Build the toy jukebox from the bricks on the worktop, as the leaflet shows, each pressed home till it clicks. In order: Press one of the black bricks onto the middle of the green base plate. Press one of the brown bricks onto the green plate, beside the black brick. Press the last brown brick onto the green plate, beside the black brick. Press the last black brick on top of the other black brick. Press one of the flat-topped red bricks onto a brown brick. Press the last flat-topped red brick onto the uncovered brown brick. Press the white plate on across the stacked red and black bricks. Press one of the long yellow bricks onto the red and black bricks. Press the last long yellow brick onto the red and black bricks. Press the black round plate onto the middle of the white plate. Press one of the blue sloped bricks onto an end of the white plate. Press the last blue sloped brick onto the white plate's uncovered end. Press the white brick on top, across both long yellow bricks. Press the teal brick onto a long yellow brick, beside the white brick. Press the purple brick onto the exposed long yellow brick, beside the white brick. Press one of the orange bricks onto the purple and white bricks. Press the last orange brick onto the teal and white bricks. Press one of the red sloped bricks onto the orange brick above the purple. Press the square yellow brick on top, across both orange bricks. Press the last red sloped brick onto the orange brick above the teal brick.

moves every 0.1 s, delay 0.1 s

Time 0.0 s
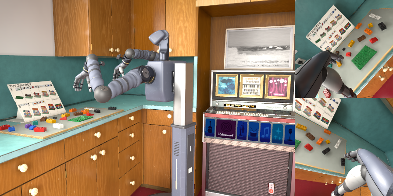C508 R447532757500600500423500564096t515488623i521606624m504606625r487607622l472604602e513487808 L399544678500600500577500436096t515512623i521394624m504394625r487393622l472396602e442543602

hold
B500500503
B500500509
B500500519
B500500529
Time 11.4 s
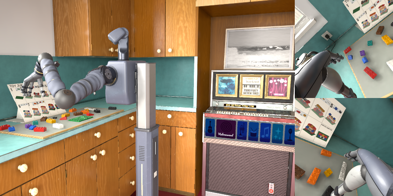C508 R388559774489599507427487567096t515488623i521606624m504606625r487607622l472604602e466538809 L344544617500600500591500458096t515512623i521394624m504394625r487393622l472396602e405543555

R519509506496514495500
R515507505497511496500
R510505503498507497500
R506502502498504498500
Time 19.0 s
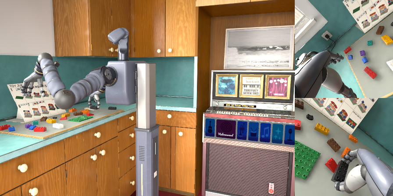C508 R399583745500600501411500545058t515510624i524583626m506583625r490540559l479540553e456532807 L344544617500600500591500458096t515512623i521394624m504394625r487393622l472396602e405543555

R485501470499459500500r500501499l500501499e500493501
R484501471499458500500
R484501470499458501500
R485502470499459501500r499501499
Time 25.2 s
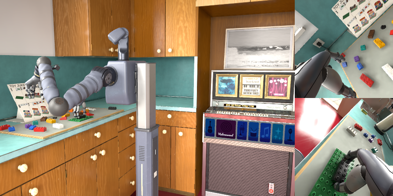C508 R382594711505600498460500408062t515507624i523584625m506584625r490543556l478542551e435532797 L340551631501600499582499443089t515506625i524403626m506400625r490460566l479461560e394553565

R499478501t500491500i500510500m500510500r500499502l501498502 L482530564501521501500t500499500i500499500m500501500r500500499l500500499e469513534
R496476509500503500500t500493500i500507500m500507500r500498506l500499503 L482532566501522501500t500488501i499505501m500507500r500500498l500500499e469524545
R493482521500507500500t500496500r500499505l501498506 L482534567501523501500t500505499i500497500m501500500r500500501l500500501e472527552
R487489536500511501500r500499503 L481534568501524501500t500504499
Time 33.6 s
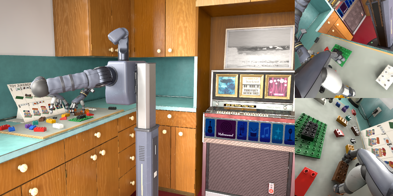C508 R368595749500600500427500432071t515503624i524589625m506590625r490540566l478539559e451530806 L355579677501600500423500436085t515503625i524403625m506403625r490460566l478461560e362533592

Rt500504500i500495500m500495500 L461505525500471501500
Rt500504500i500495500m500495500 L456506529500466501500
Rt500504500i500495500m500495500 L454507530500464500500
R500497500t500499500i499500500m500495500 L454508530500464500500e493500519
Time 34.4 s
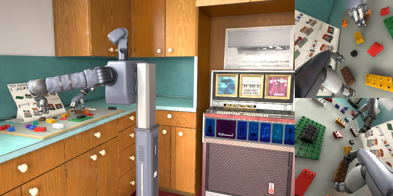C508 R368591749500600500427500432059t515509624i523583625m506583625r490540565l479539558e451529806 L320585699501600500505500400085t515503625i524403625m506403625r490460566l478461560e357533606

R506481493500485500500t501526496i499485498m500487497r500500497e496492499 L493502505
R509488488500474500500r500500497l501500498
R513493483500464500500l500500498
R515496480500458499500r500500497l500500498
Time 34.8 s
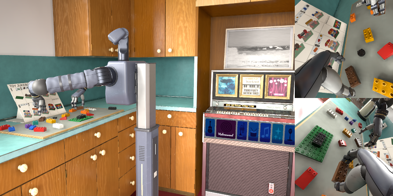C508 R371583746500600500449500414058t515509624i523582625m506582625r490540561l479539555e450526806 L317586702500600499514499401085t515503625i524403625m506403625r490460566l478461560e356533609

R516498480500457499500
R516500480500456500500r500501497l500501498e474505485
R516501480500456500500e471503482
R515501480500456499500e469501479
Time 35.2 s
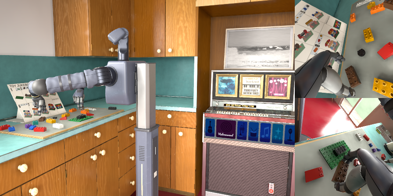C508 R378583737500600500512500401058t515509624i523582625m506582625r490540559l479540553e441529801 L317586702500600500514499401085t515503625i524403625m506403625r490460566l478461560e356533609

R516502480500457499500r500501498l500501498e469502477
R516503480500457500500e471503476
R516505480500457500500e471501474 L500500500
R514505482500462500500r500502499
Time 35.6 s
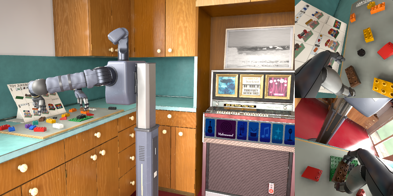C508 R385584728500600499569500428058t515509624i523582625m506582625r490541556l478541551e428530792 L317586702500600499514499401085t515503625i524403625m506403625r490460566l478461560e356533609

R510506487501471500500
R506505492501483500500
R503502497500493499500
hold
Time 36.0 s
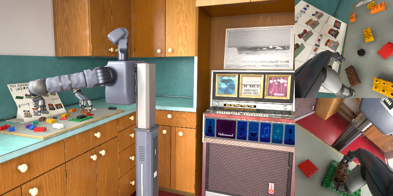C508 R388586723500600500591500458058t515509624i523582625m506582625r490543556l478541551e420531784 L317586701500600500514500401085t515503625i524403625m506403625r490460566l478461560e356533609

hold
R500501500 L500502500i500502500m500501500
R500509501 L500510500t500496500i500505500m500505500
R501515501500501500500 L500519500i500504500
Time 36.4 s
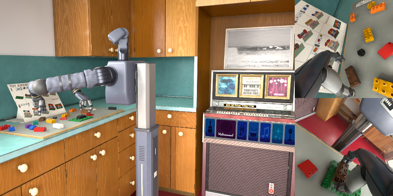C508 R388586723501600500591499458058t515509624i523582625m506582625r490543556l478541551e420531783 L317587702500600500514500401084t515503625i524405625m506404625r490460566l478461560e356533609

R500514500t503526497 L500520500t500496500m500503500
R499509498 L500516500t500495501i500504501m500502500r500500499
R499506497 L500510499t500499500i500501500m501500500r499500500
R500504497 L500505499r499500500
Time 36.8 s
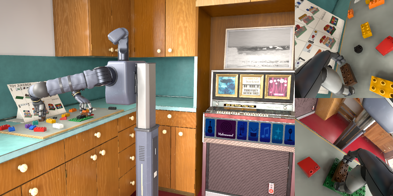C508 R388592723501600500591499458058t516509624i523582625m506582625r490543556l478541551e420534783 L317595702501600499514499401074t515497625i524409626m506408625r490460566l478461560e357537610

R500503499 Li500498500r500500501
R500503500
Lm499500500
hold
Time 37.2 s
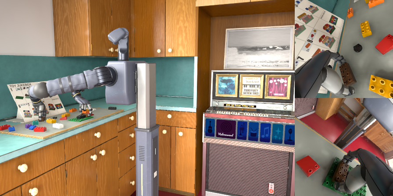C508 R388593723501600500591499458058t515509625i523582625m506582625r490543556l478541551e420535782 L317595702500600500514499401075t515498625i524408626m507408625r490460566l478461560e357538610

R500501500
hold
Rt502531494i499484498m500486497 Lt500497500i500503500m500504500
R500503500t503538491i499481497m499482496 Li500504500m500505500
R500505500t503539491i499480497 Lt500497500m500505500
R500507500 Lt500497500i500504500m500505500
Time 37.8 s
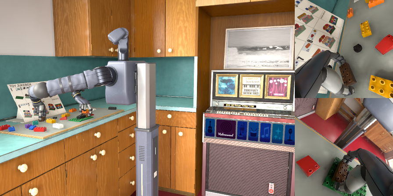C508 R388593723500600500591500458057t515509624i524582625m506582625r490543556l478541551e420535782 L317595702500600500514500401071t515496625i524410626m506411625r490460567l478461560e357538610

R500510500500500500500i498480497m500481496 Lt500497500i500504500m500505500
R500513500e500503499 L499501501t500497500m500505500
R500515500 L499500501t500497500i500504500m500505500
R500513500500500500500 L499496501t500501500i500504500m501500500
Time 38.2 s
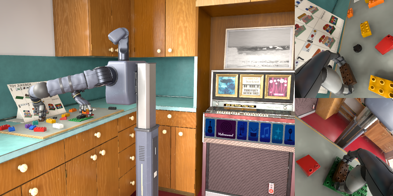C508 R388594722500600500591500458057t515509624i524582625m507582625r490543556l478541551e420536782 L317595702500600500514500401063t515493625i524415626m506416626r490460567l478461560e357538610

R500511501 L499490500i500504500
R500506501 L498481501i500505500m500499500
R500501501 L498475501t500493500i500502500m500504499r500500499e498486498
R500500501 L499482501t501478498i499508499m499511498r500500497l501500498
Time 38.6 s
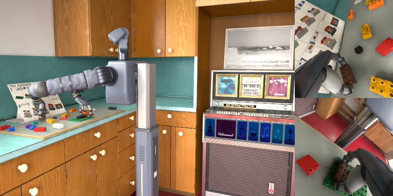C508 R388594722500600500591500458057t515509624i524581625m507582625r490543556l478541551e420535782 L317591702500600500514500401063t515495625i524418626m507417626r490460567l478461560e356536609

L500493500t502464494i499514498m499517496
R500501500 Lt503462493i499518497m499518496r500500497l501499497
Lt503461492i499521497m500520495r500500497
Li498521496m500521494r500500497l501500497
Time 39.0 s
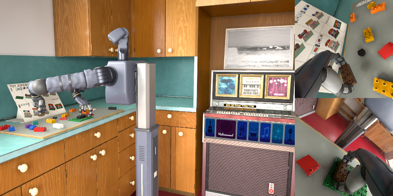C508 R388594723500600500591500458057t515509624i524582625m507582625r490543556l478541551e420535782 L317586702500600500514500401058t515491624i524418626m506419625r490460564l479461557e356533609

Lt502461491r500500497l500500498
L500501501m499520495r500500497l500500498
Lm499519495l500500498
Lr500499497l500499498
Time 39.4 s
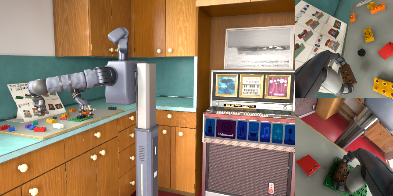C508 R388594723500600500591500458057t515509624i524582625m507582625r490543556l478541551e420535782 L317586702500600500514500401057t515492625i523420625m506420625r490460560l479460554e356533609

hold
hold
R500500500t501520498i499490499m500490498 L507498500500506500500t502464493i499518497m500518496r500499499l500499498
R500499500t500501500i500499500m500499500 L513496500500513500500t502467494i499516497m500516496
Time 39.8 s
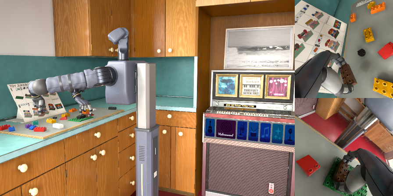C508 R388594723500600500591500458057t515509624i524582625m507582625r490543556l478541551e420535782 L317586702500600500513499401057t515492625i523419625m506420625r490459557l478459553e356533609

R500498500t500499500i500502500m500501500 L520495499500521500500t502468495i499515498
R500495500t500498500i500503500m500503500 L526495499500526500500t501470495m500515497r499499499
R500485500t500497500i500504500m500504500 L529497499500528500500t501471495i499514498
R501476502t500493500i500507500m500508500r500499502l500499501 L529498499500528500500t501471496m500514497r499499499
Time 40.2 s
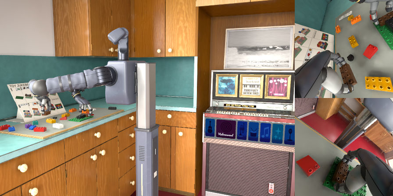C508 R388593723500600500591500458063t515506624i524584625m507584625r490543556l478541551e420535782 L326584702500600500480500402058t515492624i523419625m506419625r490458556l478458551e356534609

R506477512500499500500t500488499i500513500m500513500r500497503l501498505 L529499499500528500500t501472496e498500508
R511484525500498500500t500492500i500510500m500510500r500499505l500499504 L528500499500529500500
R518491541500498500500r500499503l500499503e526489528 L529500499500529500500t501473496
R523495553500497500500r499501505l500500502 L529500499500528500500i499513498
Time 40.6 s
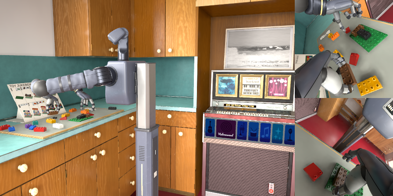C508 R391584730500600500591500460085t515496624i524596625m507596625r490541560l478540555e423531787 L338584701499600500441500419058t515492624i524419625m506419625r489458556l478458551e356535612

R526499557500497499500t500501500r500499505 L529500499500528500500r500499500
R526501557500497499500r500499505l501500502 L529500499500528500500
R525502557500496500500e542491526 L528499499499528500500
R525503557501496500500l500500502e540484522 L528499499499528500500
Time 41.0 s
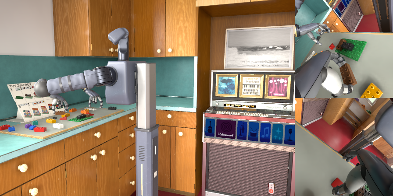C508 R402584754500600499593500464085t515497624i524597625m507597625r490540565l479539557e440529800 L351584700499600501413499451058t515492624i524419625m506419625r490457556l478458551e355537617

R526503557501497499500l500500502e539487518 L528499499500528499500
R526502557500497499500e539491515 L528499498500528499500
R525502557500496500500e536488512 L529500498500529500500
R525502557501496500500l500500501e534488510 L529501499500529500500
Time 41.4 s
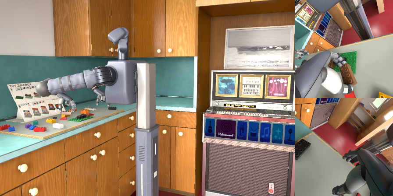C508 R413585779500600499595500469085t515497624i524597625m507597625r490540566l479539559e457523809 L363584700499600502400500491058t515492624i524419625m506419625r490457556l478458551e355537624

R525501557501497499500 L528502499500528500500
R524501555501497499500 L527503498500527500500e500498518
R520502545501497500500 L522505498500522500500
R515503532501498500500 L516505499500516500500
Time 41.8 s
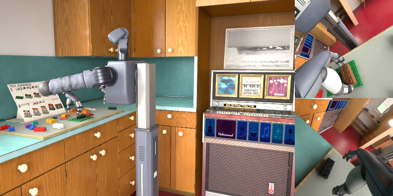C508 R423585803500600499596500473085t515497624i524597625m507597625r490540566l478539560e471520812 L375585699500600502405499532058t515492624i524419625m506419625r490457556l478458551e355537632

R507502517 L508504499500508499500
Lt502473497
hold
L500500500
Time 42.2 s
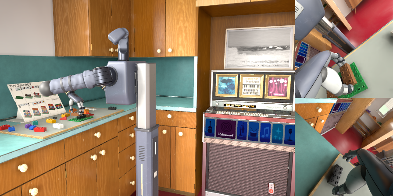C508 R426586809500600500597500474085t515497624i524597625m507597625r490540566l478539560e476521813 L378586699501600502409500542058t515492624i524419625m506419625r490457556l478458551e355538635

R500502500t500505500i500495500m500496500 L501501500
R500510500t500505501i500497500m500498500 L500507500500500499500
R499519499500499500500t500513501i500494501m500494500r500500498l501500498 L499514501500500498500
R499520498t500504500i500498500m500498500r499500500l501500500 L500514502
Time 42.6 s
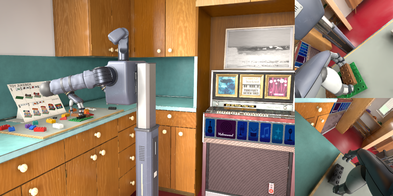C508 R426589809500600500597500475078t515501625i524593625m507594625r490540566l478539560e475521813 L378588699502600502409501542058t515492625i524420625m506420625r490457556l478458551e355538635

R499515499t500510500i500494500m500494500r500500498l500500499 L501509502
R500510500t500495499i500501499m499500500r500500501l500500501 L501505502
R501505500i500502500m500501500 L502504502501500500500
L501503501
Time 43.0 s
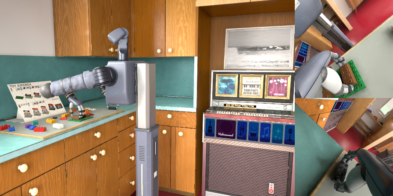C508 R426595809500600500597500475068t515507625i524590625m506590625r490540565l479539559e474524812 L378592700503600502409501542058t515492625i524420625m506420625r490457556l478458551e356541636

L500503500
hold
hold
Rt500506500i500496500m500496500 L500503500t503468495i499515498m499515496
R499501500m500495500 L500505500t503461492i499518497m499519495
